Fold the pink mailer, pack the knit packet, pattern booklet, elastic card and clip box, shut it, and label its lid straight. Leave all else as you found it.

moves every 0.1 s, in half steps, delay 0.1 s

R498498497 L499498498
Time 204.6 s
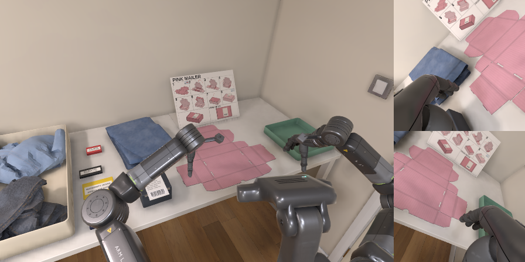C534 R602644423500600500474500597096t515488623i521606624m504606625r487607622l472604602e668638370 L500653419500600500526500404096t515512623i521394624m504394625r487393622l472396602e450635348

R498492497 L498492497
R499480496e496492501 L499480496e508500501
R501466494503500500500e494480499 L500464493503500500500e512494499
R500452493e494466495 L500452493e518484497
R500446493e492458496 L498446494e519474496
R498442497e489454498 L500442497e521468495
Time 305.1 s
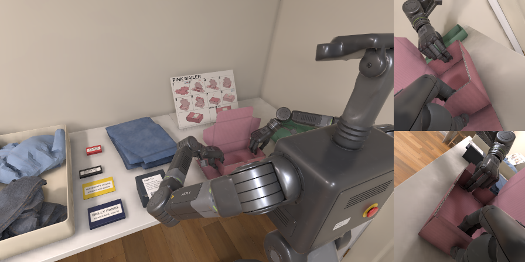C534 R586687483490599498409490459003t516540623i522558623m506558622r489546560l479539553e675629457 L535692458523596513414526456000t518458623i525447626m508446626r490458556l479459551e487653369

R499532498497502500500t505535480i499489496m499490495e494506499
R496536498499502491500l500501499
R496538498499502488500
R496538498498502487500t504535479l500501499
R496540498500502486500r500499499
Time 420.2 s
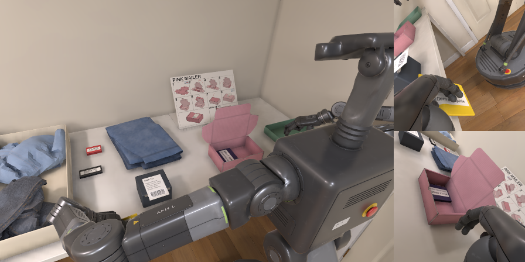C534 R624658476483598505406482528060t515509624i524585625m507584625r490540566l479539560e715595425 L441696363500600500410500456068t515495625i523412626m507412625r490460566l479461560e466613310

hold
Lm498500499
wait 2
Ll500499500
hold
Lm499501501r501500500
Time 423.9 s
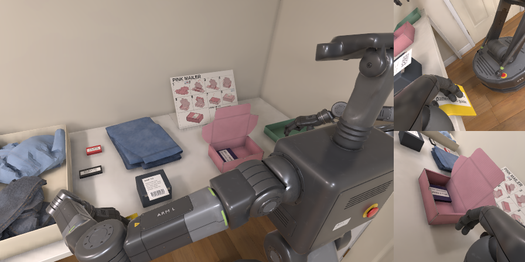C534 R624658476483598505406482528060t515509624i524585625m507584625r490540566l479539560e715596425 L441693364503600494410500457068t515495624i523412626m507412625r490460566l479461560e466617313

L490494524
L490496527
L489496525
Lr501500500
hold
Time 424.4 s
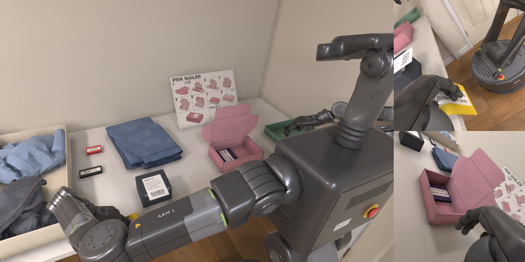C534 R624658476483598505406482528060t515509624i524585625m507584625r490540566l479539560e715596425 L440693365504599490409499458068t515495624i523412626m509411625r490460566l479461560e466620315

Lm492504500
Lm491504500
hold
L494494519m490505499r499500500
L496492515
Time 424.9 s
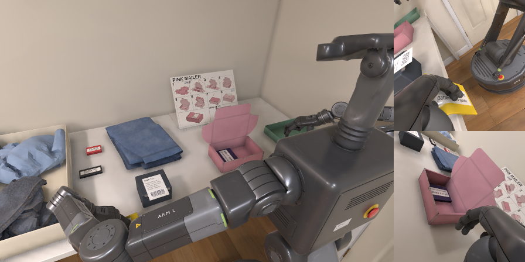C534 R624658476483598505406482528060t515509624i524585625m507584625r490540566l479539560e715596425 L440693365504599490409499458068t515495624i523412626m510411625r491460566l479461560e466620316

L496490512m490505499
Lm490504499
L493496515m490503500
L492500516
L492504513m493502501
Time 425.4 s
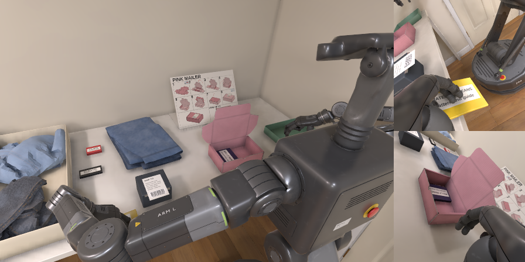C534 R624658476483598505406482529060t515509624i524585625m507584625r490540566l479539560e715596425 L441691366504600492410500457066t515495624i523412626m503414624r490460566l479461560e466618314

L496502508m503498501
L498502504m505497501
L497504507m505496501
L497504507m504496501
L499506506m503496501
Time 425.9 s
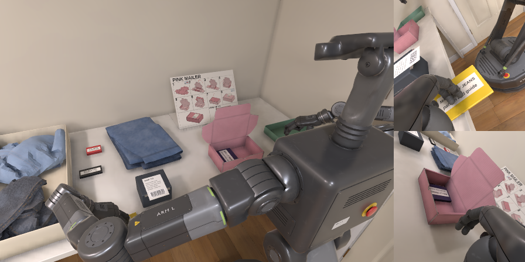C534 R624658476483598505406482529060t515509624i524585625m507584625r490540566l479539560e715595425 L439691368503600493411500455066t515495624i523412626m502414625r490460566l479461560e466619315

Lm503495501
L501506502
Lm502495501
Lm502494501
hold
L501504502m501494502
L499504506500502500500m501494502
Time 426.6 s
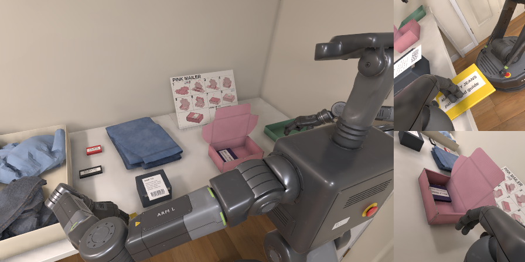C534 R624658476483598505406482528060t515509624i524585625m507584625r490540566l479539560e715595425 L438691369503600494411500455067t515495624i523412626m506413625r490460566l479461560e466620316

L494506509501502502500
L491506511504500502500m500494501
L485506513
L479506512502500503500m498498501
L475506510503500505500
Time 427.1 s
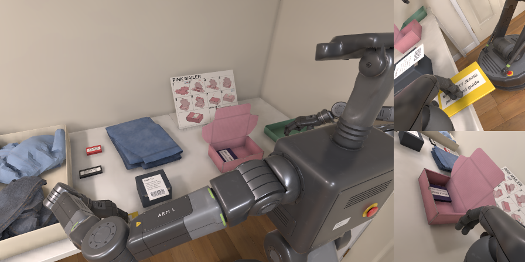C534 R624658476483598505406482528060t515509624i524585625m507584625r490540566l479539560e715595425 L436691371503600496411501455070t515495624i523412626m508406626r490460566l479461560e466622318

L476506507505500504500m497503500
L476506505m497505500
L480506502m498507500
L486504500m499508500
Lm499508500
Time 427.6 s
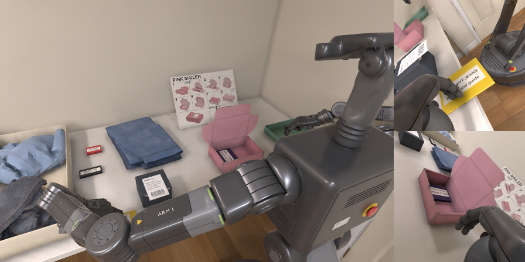C534 R624658476483598505406482528060t515509624i524585625m507584625r490540566l479539560e715595425 L431692372502600500410502455071t515495624i523412626m506406625r490460566l479461560e466625322

L497504500m499508500
Lm500507500
hold
Lm500505500
L497498500500500503500
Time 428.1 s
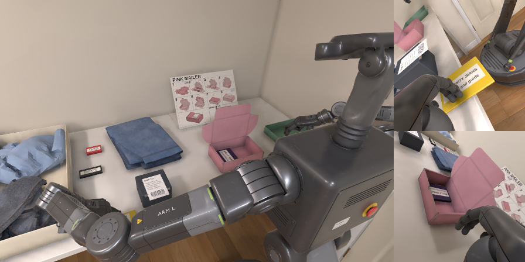C534 R624658476483598505406482528060t515509624i524585625m507584625r490540566l479539560e715595425 L431692372501600500410501455067t515495624i523412626m506412625r490460566l479461560e466625323

L499492498m500504500
L499486498501500502500
L500482500m501498500
L501486502501500502500m501496500
hold
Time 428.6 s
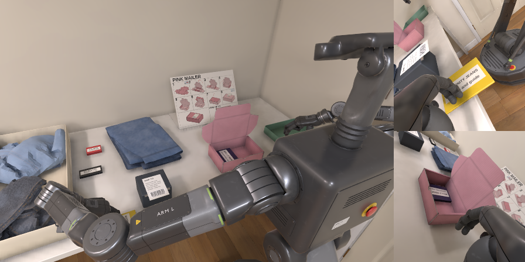C534 R623658476483598505406482528060t515509624i524585625m507584625r490540566l479539560e715595425 L430689372500600500411500455066t515495624i523412626m506415625r490460566l479461560e465623321

L501498502
Lm500499500
hold
L507498500t500505500i500495500m500494500
L518494497t500511500i500489500m500489500e499480481
L527492493t500515499i500485499m500484500e498472472
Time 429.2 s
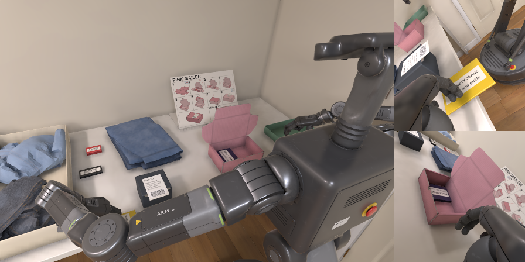C534 R623658476483598505406482528060t515509624i524585625m507584625r490540566l479539560e715595425 L431689372500600501410500455073t515497624i523409626m506409625r490460566l479461560e465623320

L531490492t500513499i500487499m500487500e498468470
L533492494e499466471
L532496497
L533500498
L534502500
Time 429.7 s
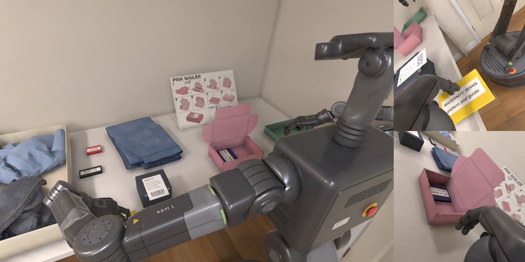C534 R624658476483598505406482528060t515509624i524585625m507584625r490540566l479539560e715595425 L439688370500600500410500456096t515512623i523396625m507394625r490460566l479461560e466615313

L532500500
L533500498
L533500498
L533500498
L532500500
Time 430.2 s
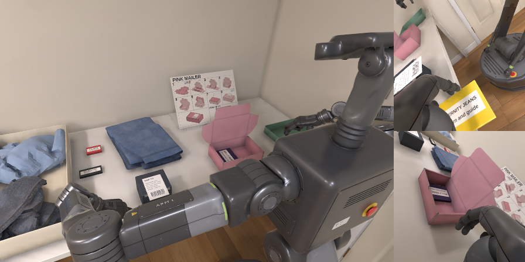C534 R624658476483598505406482528060t515509624i524585625m507584625r490540566l479539560e715595425 L447688370500600500410500456096t515512623i523396625m507394625r490460566l479461560e465606310

L533500498
L526500499
L514500500
hold
hold
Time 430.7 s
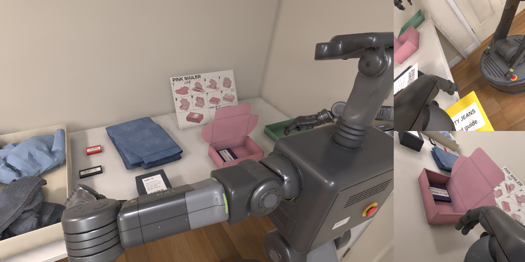C534 R624658476483598505406482528060t515509624i524585625m507584625r490540566l479539560e715595425 L452689369500600500410500455096t515512623i523396625m507394625r490460566l479461560e464597311

hold
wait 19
L504514499500498500500
L508530497
L508538497500498500500
L503534500500498500500
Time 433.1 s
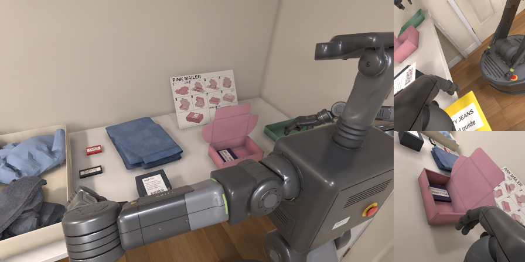C534 R624658476483598505406482528060t515509624i524585625m507584625r490540566l479539560e715595425 L453691369500600500411500455096t515512623i523396625m507394625r490460566l479461560e465599310

L500522503
hold
hold
hold
hold
hold
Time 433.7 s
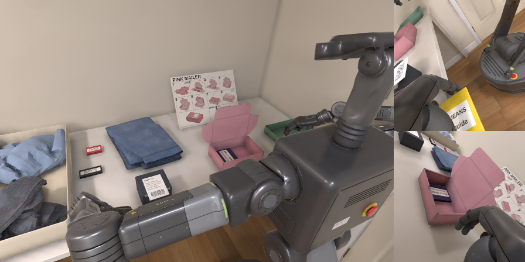C534 R624658476483598505406482528060t515509624i524585625m507584625r490540566l479539560e715595425 L453696369500600501411500454096t515512623i523396625m507394625r490460566l479461560e465605309

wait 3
Lt500490501i500505500m500506500
Lt500484501i500511500m500511500
Lt500485501i500510500m500512500
Lt500501500i500498499m500512500
Lt500497501i500497500m500499500r500500499
Lt500492501i500501501m500498500r500500497l500500498
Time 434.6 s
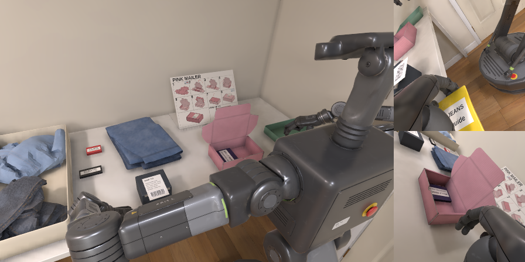C534 R624658476483598505406482528060t515509624i524585625m507584625r490540566l479539560e715595425 L453696369500600500411500454082t515501624i524402625m507406625r490460566l479461560e465605309

Lt500484501i500504501m500498500l500500497
Lt500488501i500504502m500503500r500500497
Lt501488500i500507501m500506500r500500497l501500497
Lt501491500i499510501m500506500r500500497
Lr500500497l501499498
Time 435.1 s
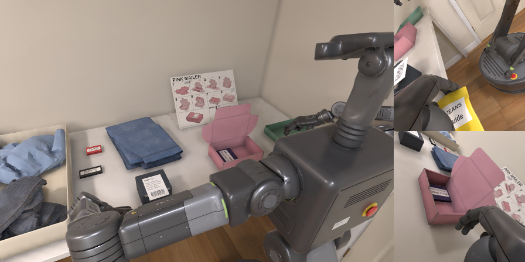C534 R624658476483598505406482528060t515509624i524585625m507584625r490540566l479539560e715595425 L453696369500600500411500454078t515496625i524399626m507406625r490460563l479461557e465605309

Lt501492500i499508500m500504500r500500497l500500498
Lt501491500i500507500m500504500l500500498
Lt500490500m500505500r500499497l500500498
Lt500490499i500507500l500499498
hold
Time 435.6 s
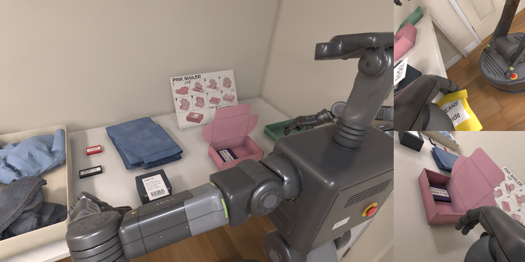C534 R624658476483598505406482528060t515509624i524585625m507584625r490540566l479539560e715595425 L453696369500600500411500454067t515492625i524407626m506412625r490460559l479460553e465605309

Lt500490499i500507500m500505499r500499499l500499499
Lt500495500i500504500m500502500l500499499
Lt500498500i500502500m500501500r500498500
Lt500499500i499500500m500499500l500500501
Lt501499500m500499500r500500502l501501502
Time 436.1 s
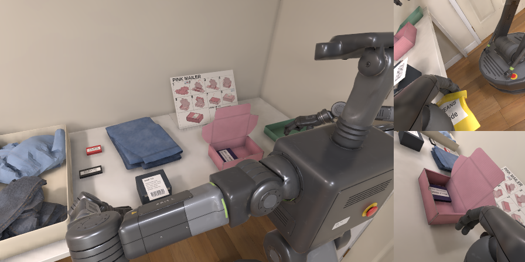C534 R624658476483598505406482528060t515509624i524585625m507584625r490540566l479539560e715595425 L453696369500600501411500454063t515489624i524409625m507413625r490458557l478459551e465605309

Lt501498500i500501500r500501503l501501503
Lt501498500r500501504l501501503
Ll500501503
Lm499500500r500501503
Lt500497500l500500502
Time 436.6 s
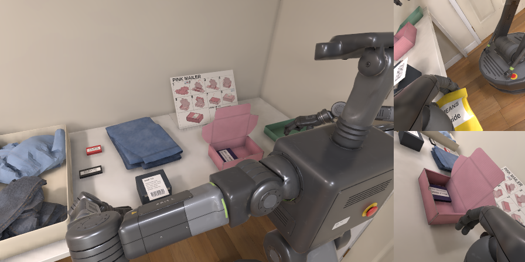C534 R624658476483598505406482528060t515509624i524585625m507584625r490540566l479539560e715595425 L453696369500600500411500454071t516494624i524406625m507411625r490459561l479460555e465605309

L500492500r500501502
L501484502l501500502
L500476503m501500500
L497474507t500495501
L489468515
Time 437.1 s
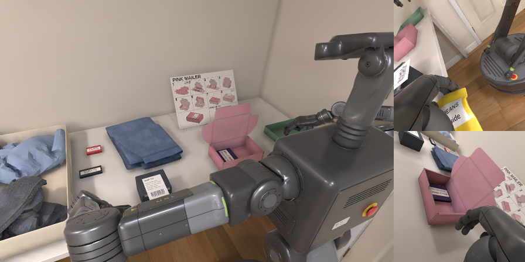C534 R624658476483598505406482528060t515509624i524585625m507584625r490540566l479539560e715595425 L453694369500600500411500454072t515495624i524405625m506411625r491460564l479461558e465602310

L484462526m500501500
L477456533t500491500i499506501m500503500r499499499l500500499
L477454536t500487500i499508501m500505500r500500497l500500498
L484468526t500485500i499509501m500506500
Lt500489500i499506501r500500497l501500498
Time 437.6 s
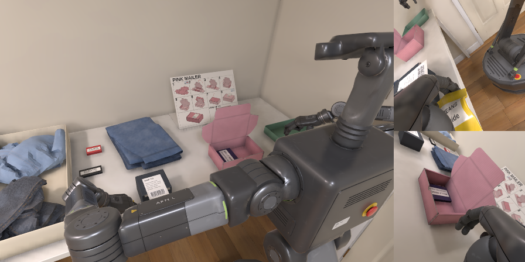C534 R624658476483598505406482528060t515509624i524585625m507584625r490540566l479539560e715595425 L449685375500600501411500454068t515492624i524407625m507412625r490459563l479461557e465604310

L500496503t500495500i500503501m500502500r500500497l501499498
Lt500498500i500501500m500501500l500499498
Lt500499500i500501500m500499500r500499499
Lt500499500i500501500r499499501
Lt500499500i500501500l500500501e500496500
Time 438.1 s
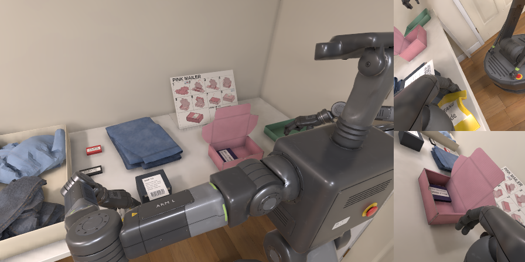C534 R624658476483598505406482528060t515509624i524585625m507584625r490540566l479539560e715595425 L448683376500600500411500454065t515491625i523408625m507412625r490460559l479460554e465606310

Li500501500r500500503l500501502e496490505
L500492503t501497500
L499458506t501493500i499505501m500502500
L500418510t501490500i499507501m500503500r500499499l501499499
L503394515t501489500m500504500r500500497l501499498
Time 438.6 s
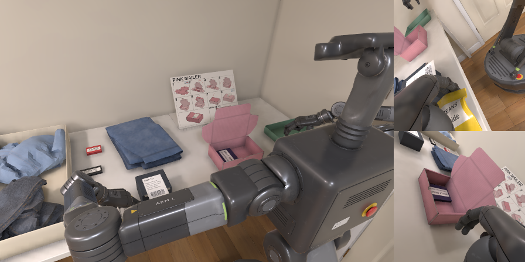C534 R623658476483598505406482528060t515509624i524585625m507584625r490540566l479539560e715595425 L448681376500600500411500454070t515494624i524406625m507411625r490459562l478461556e465603311

L512398521t500491500i500505501
L526416530t500495500i500503500m500501500r500499497l500499498
L542438542t500497500i500501500r499499499l500500499
L560462553t500498500r499500501l500500501
L575480564t500498500i500501500m500500499r500501502
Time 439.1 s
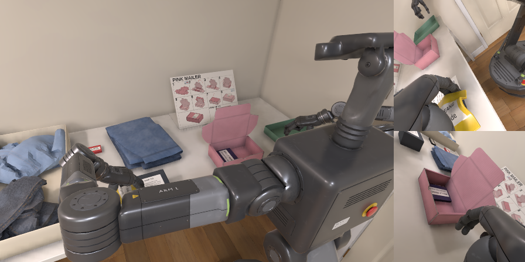C534 R624658476483598505406482528060t515509624i524585625m507584625r490540566l479539560e715595425 L453659382500600500411500454066t516491624i523408625m507412625r490458558l479459553e465590310

L584490570t500498500r500501503l500501502e495612521
L586494574l501501502
L586494574t500497500r500500502l501501502
L588494572r500500502
L586494574t500495501m500501501l500500501
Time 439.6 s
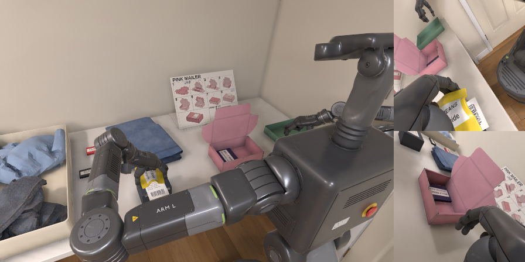C534 R623658476483598505406482528060t515509624i524585625m507584625r490540566l479539560e715595425 L472656399500600500411500454070t515494624i524406625m507411625r490459562l479461556e464613316

L588494572
L587496571t500493500i500505500r500500499
L587498571t501489500i500507501m500504500r500500498l500499498
L587502571t501486499i499508501m500506499r500500497
L589506570t501489499i499506501l501499498
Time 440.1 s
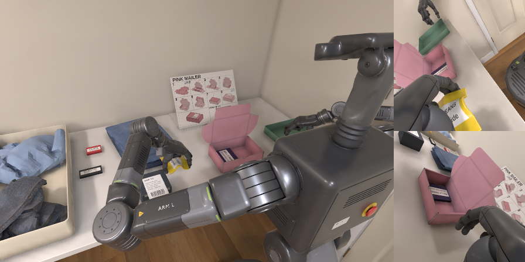C534 R624658476483598505406482528060t515509624i524585625m507584625r490540566l479539560e715595425 L493655416500600500411500454068t515492624i524407625m507411626r490459562l478460557e465629335

L589508567t500494500i500503501m500502500r500500497l501499498
L589510567502498499500t499498500i500501500l500499498
L586510566t499500500i500501500m500499500r500499499
L586510566t500499500i500501500l500501500
L587510568t500498500r500500502l501501502
